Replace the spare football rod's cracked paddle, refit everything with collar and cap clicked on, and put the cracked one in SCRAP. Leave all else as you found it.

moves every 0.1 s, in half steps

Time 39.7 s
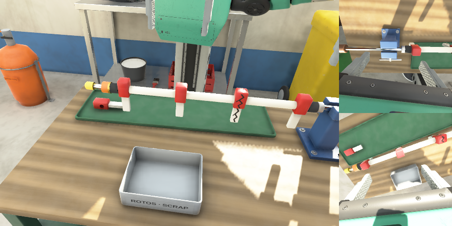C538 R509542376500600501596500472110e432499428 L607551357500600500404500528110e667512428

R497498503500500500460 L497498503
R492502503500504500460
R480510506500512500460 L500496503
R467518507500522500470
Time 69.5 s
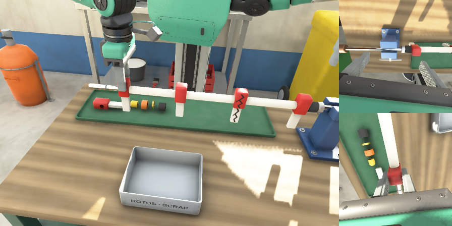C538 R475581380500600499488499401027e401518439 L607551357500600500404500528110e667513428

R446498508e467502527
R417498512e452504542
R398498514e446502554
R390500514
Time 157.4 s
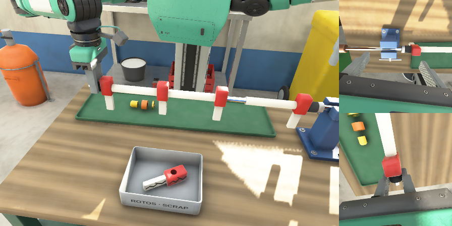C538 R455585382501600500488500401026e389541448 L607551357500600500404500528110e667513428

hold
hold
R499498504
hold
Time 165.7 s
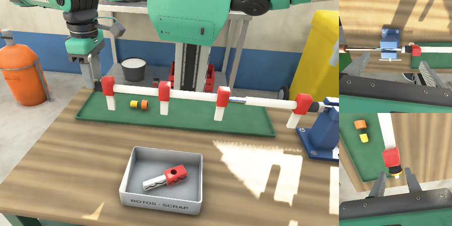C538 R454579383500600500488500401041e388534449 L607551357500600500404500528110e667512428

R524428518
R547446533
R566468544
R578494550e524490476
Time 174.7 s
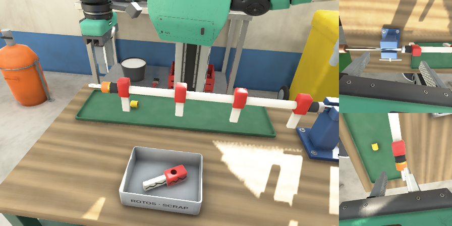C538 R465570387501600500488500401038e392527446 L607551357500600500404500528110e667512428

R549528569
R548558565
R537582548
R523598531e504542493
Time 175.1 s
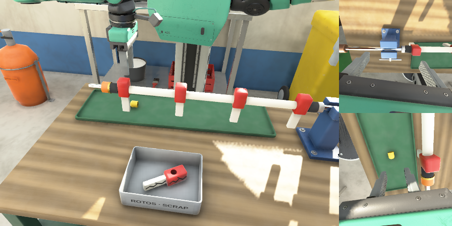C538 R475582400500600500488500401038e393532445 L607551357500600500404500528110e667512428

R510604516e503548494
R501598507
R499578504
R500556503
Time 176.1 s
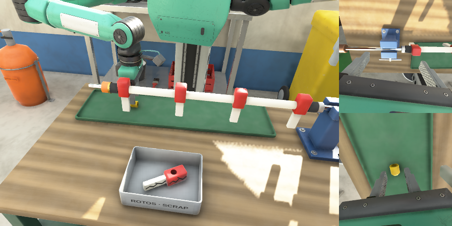C538 R477607402501600500488500401038e393544444 L607551357500600500404500528110e667513428

R499498501
hold
R499498501
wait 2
R500512503
R499526504
R499532504499500501500
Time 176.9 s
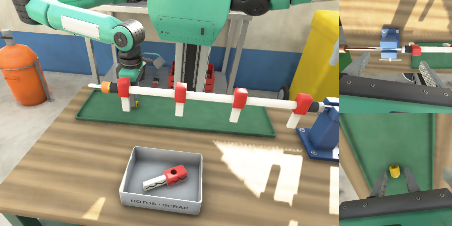C538 R477609402501600500488500401038e393546444 L607551357500600500404500528110e667513428

R499528504
R500516503
hold
hold
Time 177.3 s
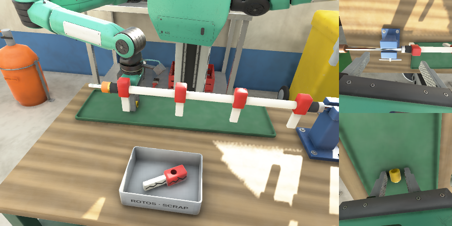C538 R477614402500600500488500401038e394548444 L607551357500600500404500528110e667513428

R497498503500500500462
hold
hold
R500498503
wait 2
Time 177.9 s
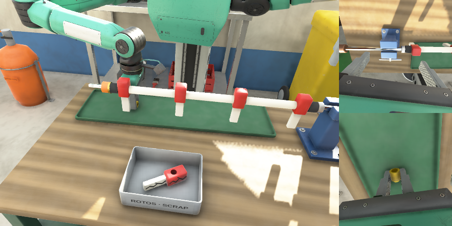C538 R477613402500600500488500401021e394548444 L607551357500600500404500528110e667513428

R499498501
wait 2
R499476501
R497450503
R487430499
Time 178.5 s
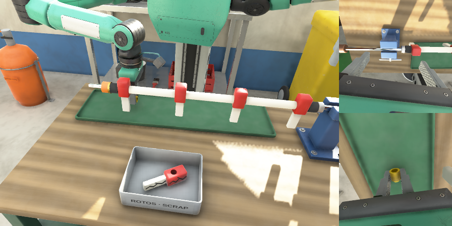C538 R476606402500600500488500401021e393545444 L607551357500600500404500528110e667513428

R472418497
R446426491
R422440487
R408456484e459474549 Le497496497
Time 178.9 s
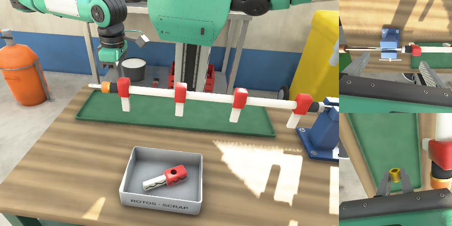C538 R463592400500600500488500401021e387538451 L607551357500600500404500528110e667513428

R404466480e462480549
R411472470 Le497498497
R421476460e484488524
R445482448501500501500e501488499
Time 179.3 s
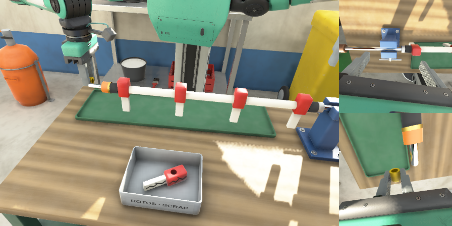C538 R444586392500600500488500401021e380535460 L607551358500600500404500528110e667513428

R475486443
R504496459
R520498477
R517498492
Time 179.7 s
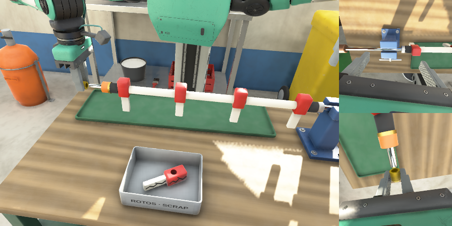C538 R445585384500600501488501401021e384533455 L607551357500600500404500528110e667512428

hold
hold
hold
R507498501
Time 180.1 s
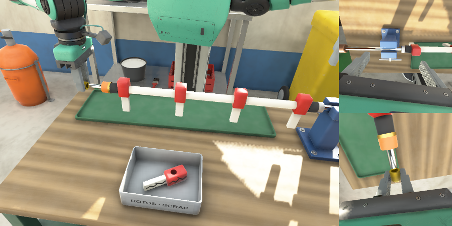C538 R446585384500600500488500401021e384534454 L607551357500600500404500528110e667512428

R517498500499498499500
R521498499
R520498500
R520498500
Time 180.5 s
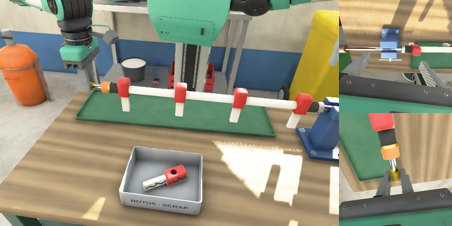C538 R450585383500600500489500401021e386534452 L607551357500600500404500528110e667512428

R517500500
R523500500
R528500500
hold
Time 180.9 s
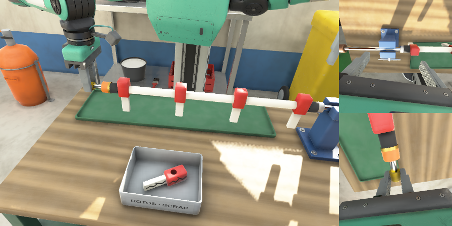C538 R450585383498600500488500401021e388533451 L605550358500600500404500529110e667512428

R525500500
hold
hold
R508500500
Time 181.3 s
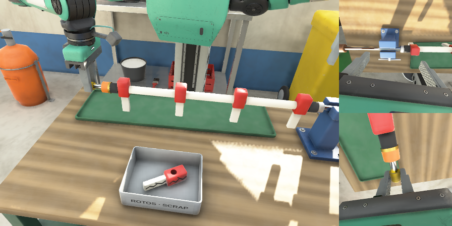C538 R451585383498600500488500401021e388533450 L606551358500600500404500528110e667512428

R496500501
R493500501
hold
hold
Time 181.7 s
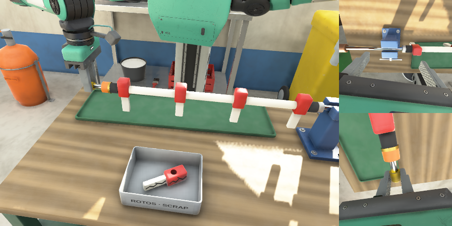C538 R451585383500600500489500401021e387534451 L607551358500600500404500528110e667512428

hold
hold
hold
R497498503500500500500
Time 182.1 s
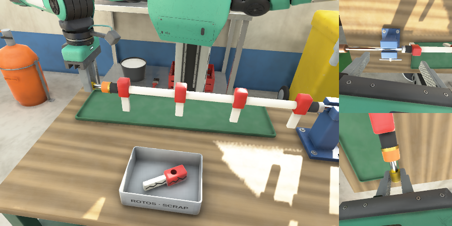C538 R451585383500600500489500401021e387534452 L607551357500600500404500528110e667512428

hold
hold
hold
R497498503500500500512
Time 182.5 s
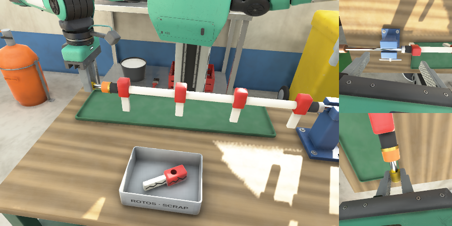C538 R451585383500600500488500401025e387534452 L607551357500600500404500528110e667512428

hold
R497500503
hold
hold
hold
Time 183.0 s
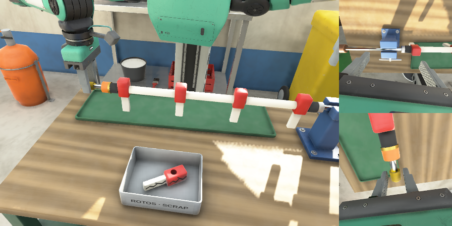C538 R450585383500600501488501401033e387534452 L607551357500600500404500528110e667512428

hold
hold
R500498503
R500498503499500499500
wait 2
R497478503500500500537
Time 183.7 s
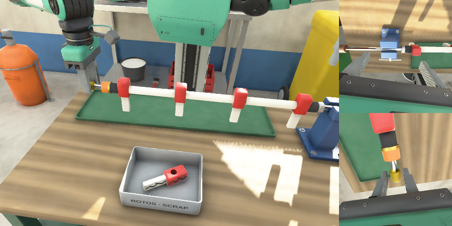C538 R450585383501600500488500401033e386534452 L607551357500600500404500528110e667512428

R494456503
R492434503
R492422503
R487418504
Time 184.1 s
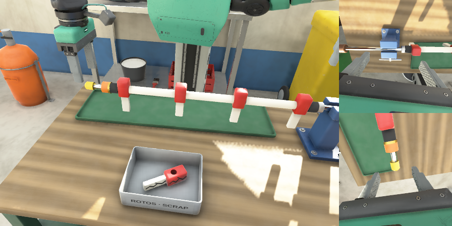C538 R449572383501600500488500401070e386528452 L607551357500600500404500528110e667512428

R484420504
R486436506
R490456504
R493476504
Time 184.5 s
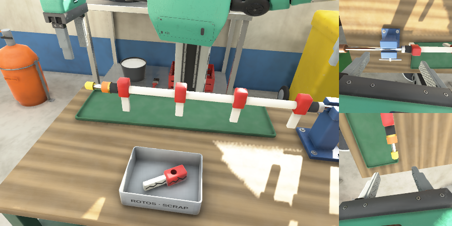C538 R446558384501600500488500401070e387522453 L607551357500600500404500528110e667512428

hold
R499500501
hold
hold
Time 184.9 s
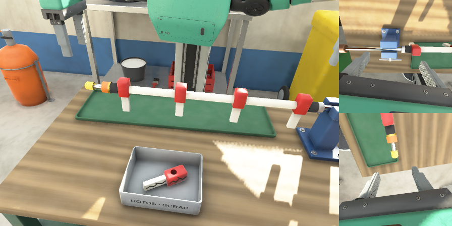C538 R446557383501600500488500401070e387522453 L607551357500600500404500528110e667512428

hold
hold
hold
hold
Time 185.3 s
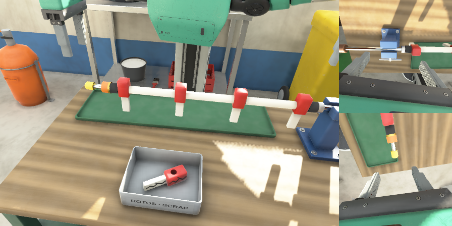C538 R446557384500600500488500401070e387522453 L607551357500600500404500528110e667512428

hold
hold
hold
hold
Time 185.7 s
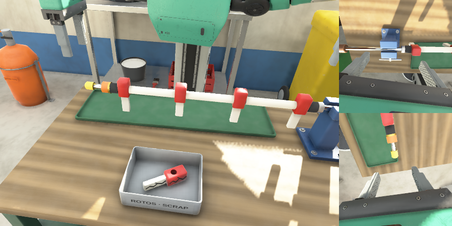C538 R446557384500600500488500401070e387522453 L607551357500600500404500528110e667512428

done
